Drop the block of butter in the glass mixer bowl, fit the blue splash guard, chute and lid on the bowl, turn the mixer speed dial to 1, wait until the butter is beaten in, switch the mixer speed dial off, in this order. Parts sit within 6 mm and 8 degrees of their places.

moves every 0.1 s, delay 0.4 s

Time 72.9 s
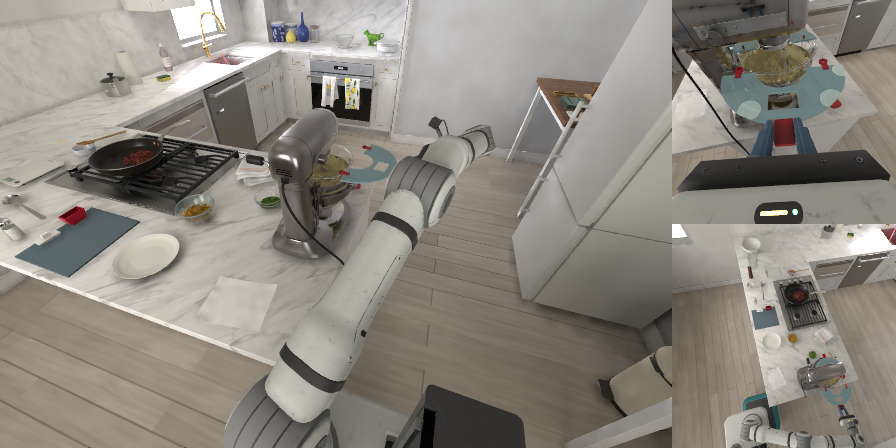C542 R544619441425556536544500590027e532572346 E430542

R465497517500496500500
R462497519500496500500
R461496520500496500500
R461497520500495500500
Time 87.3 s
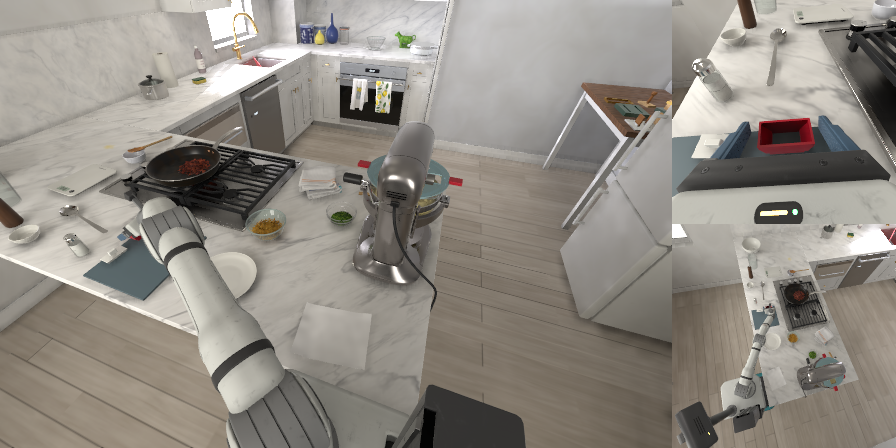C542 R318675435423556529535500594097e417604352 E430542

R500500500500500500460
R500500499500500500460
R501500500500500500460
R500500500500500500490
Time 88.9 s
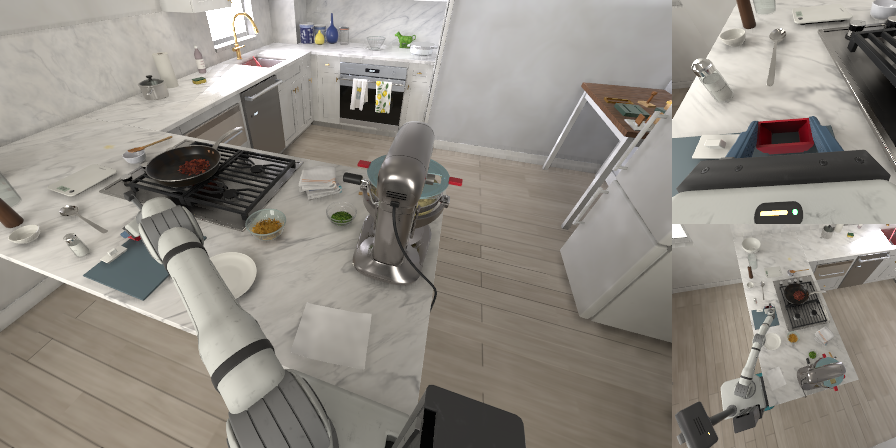C542 R319673435423556530536500593070e417602351 E430542

R533466476499499500500
R538473472
R540478469
R541481468500499499500
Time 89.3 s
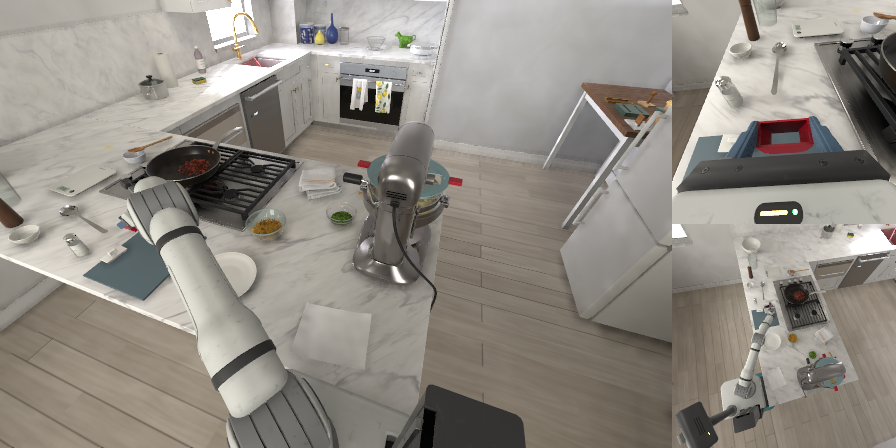C542 R328656429423556530536500593070e422581348 E430542

R541481467
R540481467
R540482468
R540482468
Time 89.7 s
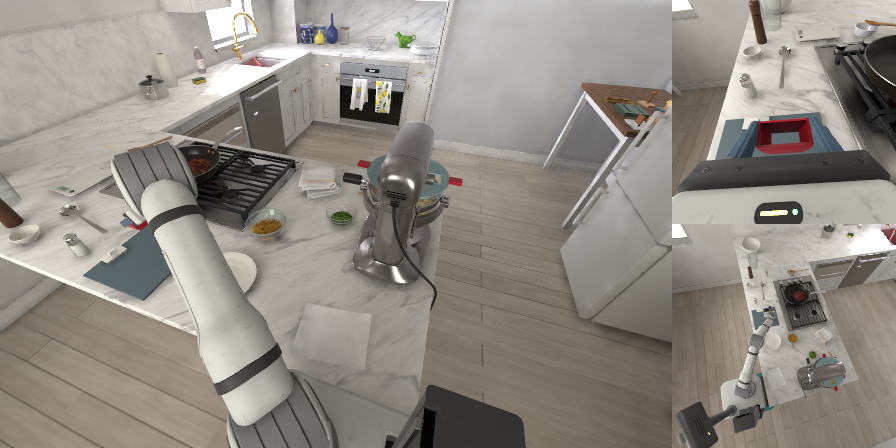C542 R345647417422556530536500593070e432560340 E430542

R540481468499499500500
R540481468
R540481468
R540482468500499499500
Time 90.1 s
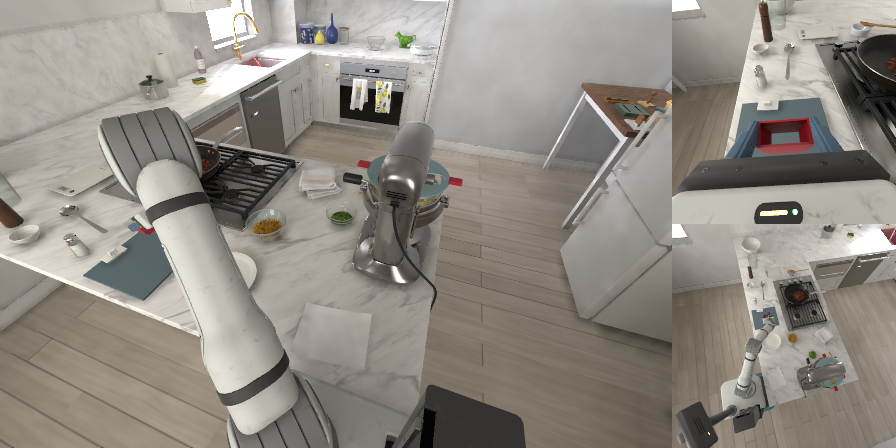C542 R361639404422556530535500594070e443545330 E430542

R540481468
R539482470
R536483472
R528487477499499500500
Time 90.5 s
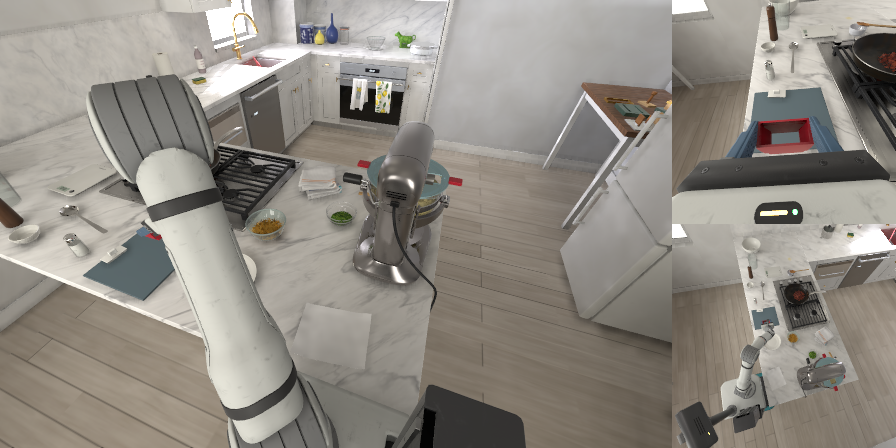C542 R376632392422556529535500594070e454533318 E430542

R520491484
R510496492
hold
hold
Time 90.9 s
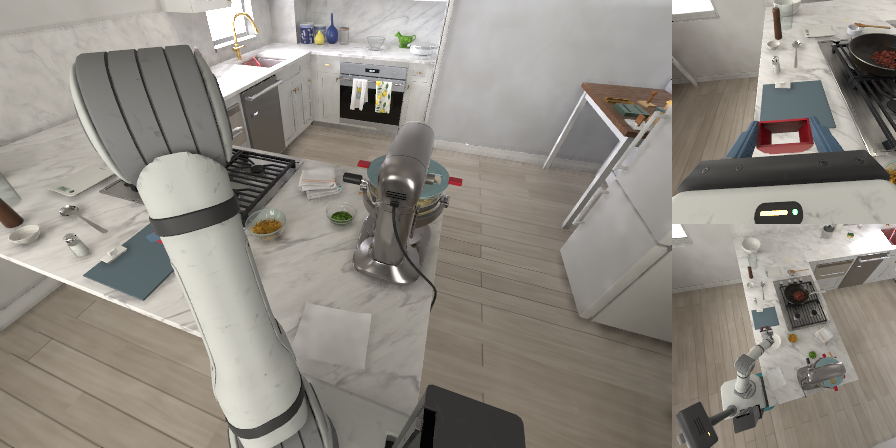C542 R391625380422556528534500594070e464526306 E430542

hold
hold
B494500500
B485500501
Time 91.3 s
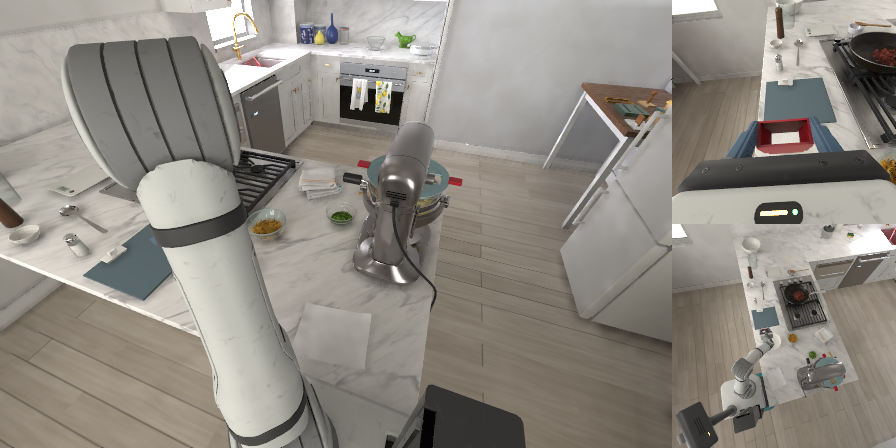C542 R393624379422556528534500594070e466525303 E430542

B474500501
R503498499 B465500501
B457500502
R501499500 B452500503
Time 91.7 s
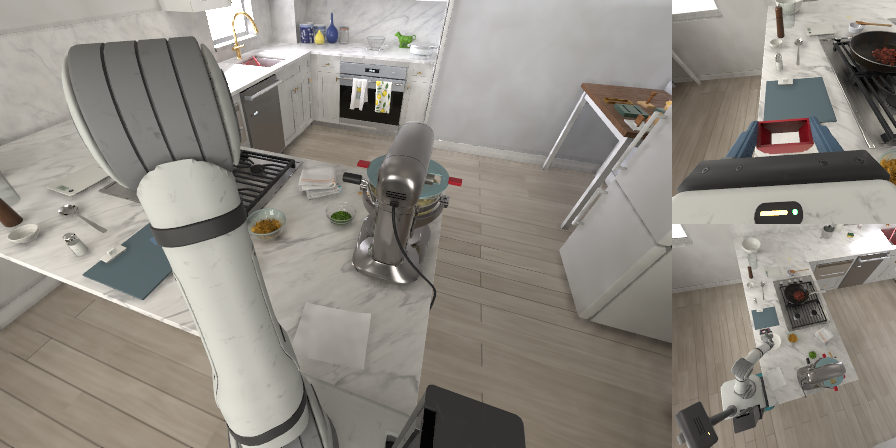C542 R393624379422556528534500594070e467525303 E430542

B449500503
B450500504
B453499504
B459499505
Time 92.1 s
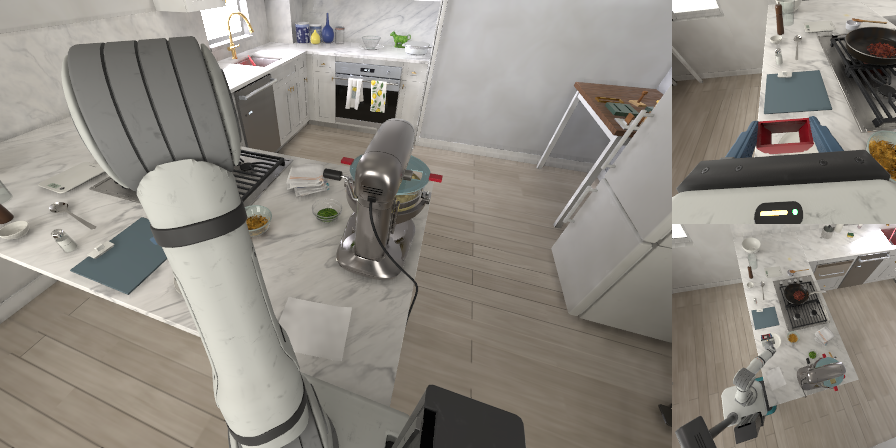C542 R393624379422556528534500594070e464525304 E430542

B467499504
B477499503
B488499502
hold
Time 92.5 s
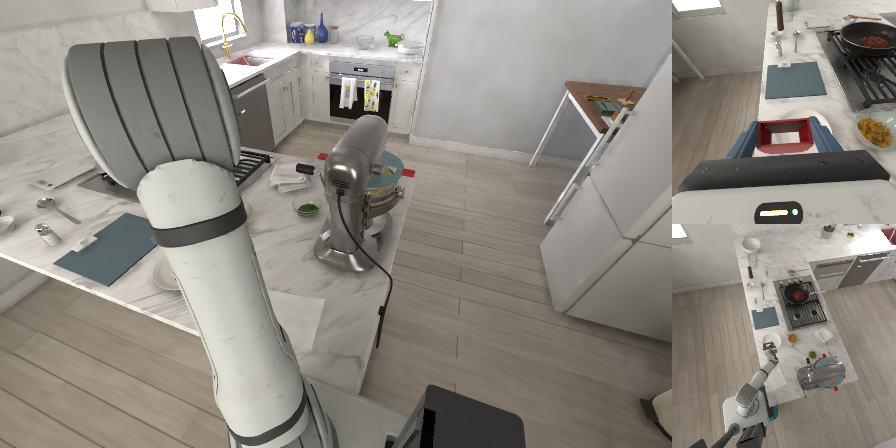C542 R393624379422556528534500594070e466525304 E430542

hold
hold
hold
B500500500
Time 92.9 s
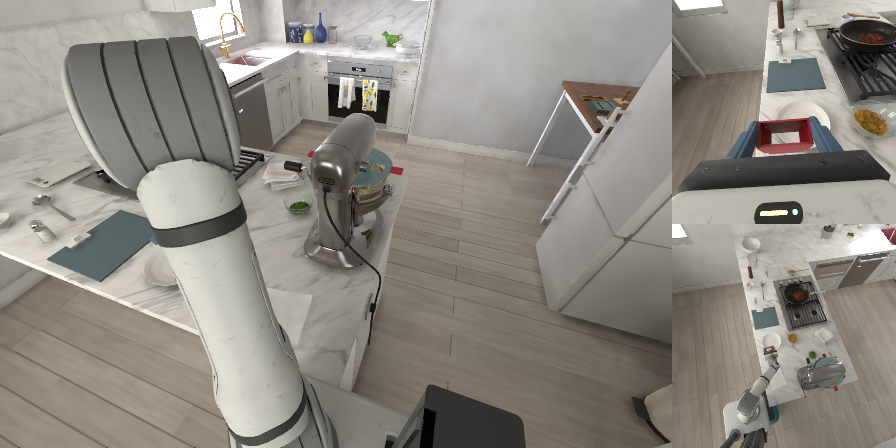C542 R393624379422556528534500594070e466525303 E430542

hold
hold
hold
hold
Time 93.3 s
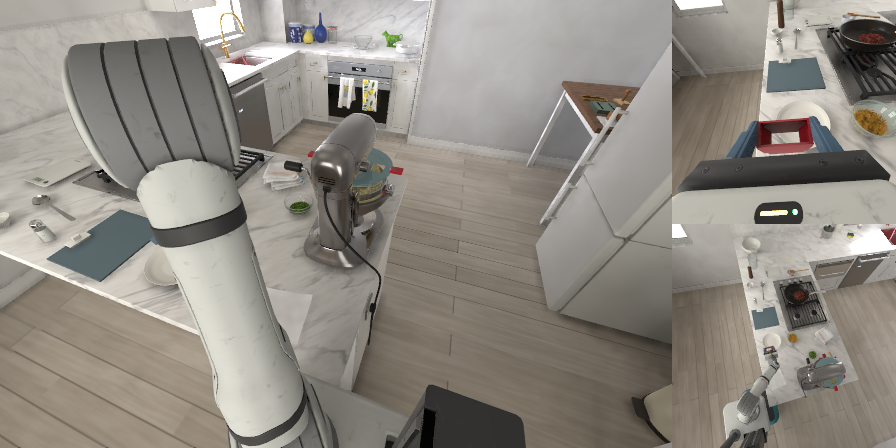C542 R393624379422556528534500594070e466525303 E430542

R513497498
R528495496
R542491495500501500500
R549490495
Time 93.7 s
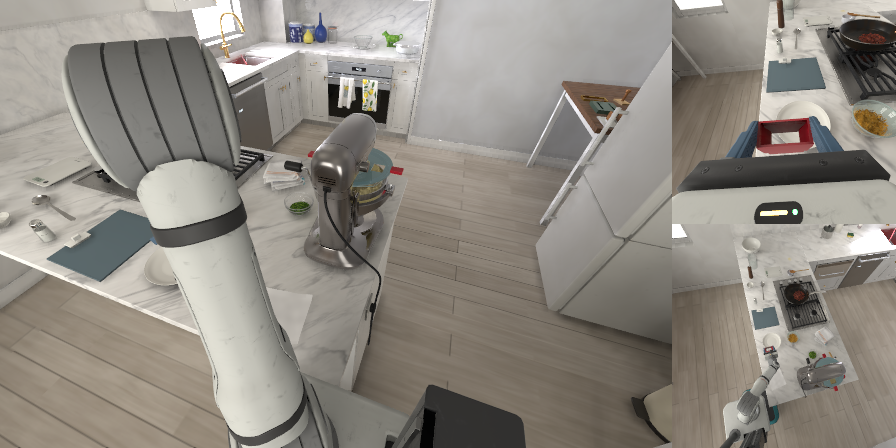C542 R393624379422556528534500594070e466525303 E430542

R553490494500501500500
R554491492
R554491490
R553492488500500500500
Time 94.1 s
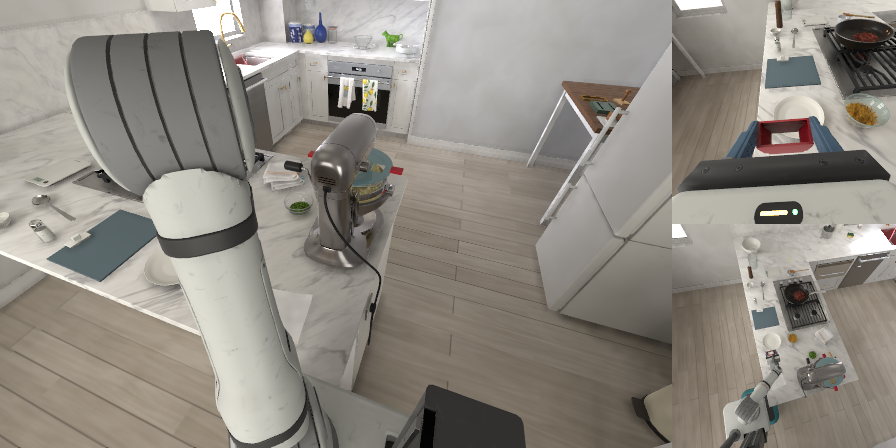C542 R408621377422556529535500594070e473522297 E430542

R553492486
R552493483500501500500
R552493481
R551494479
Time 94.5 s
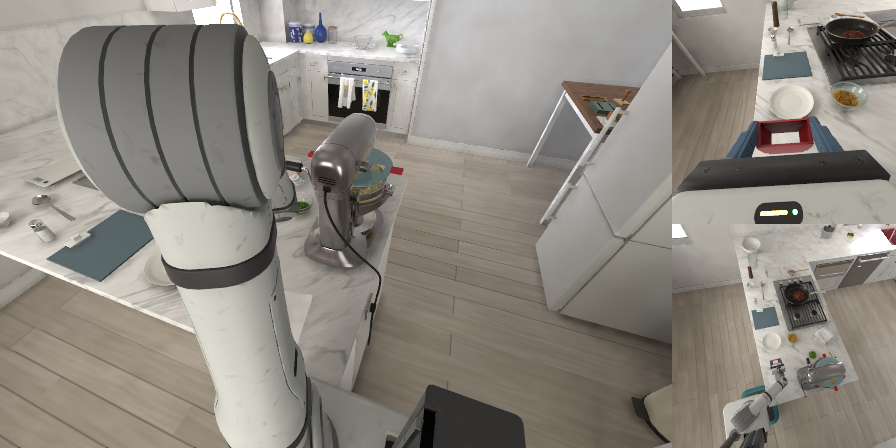C542 R434617373422555530535500594070e479521288 E430542

R551495480499500499500
R551494481
R552494483
R553493486
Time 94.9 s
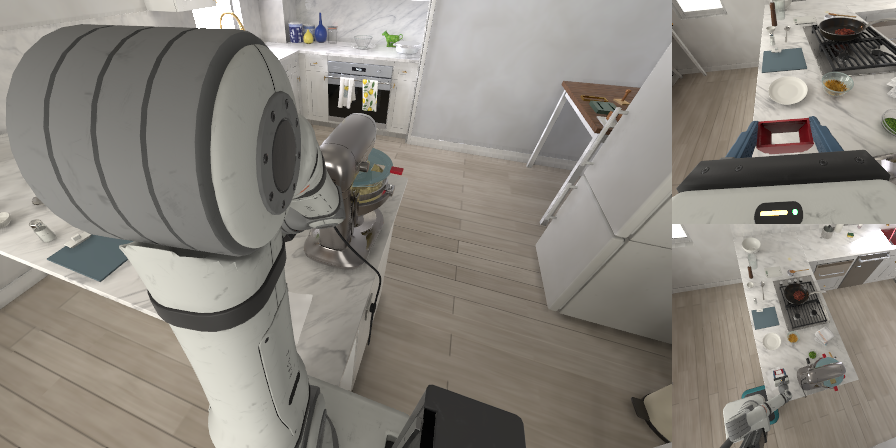C542 R456614365422555531536499593070e481520281 E430542

R554493490500500500500
R554493494
R555493500
R555494506
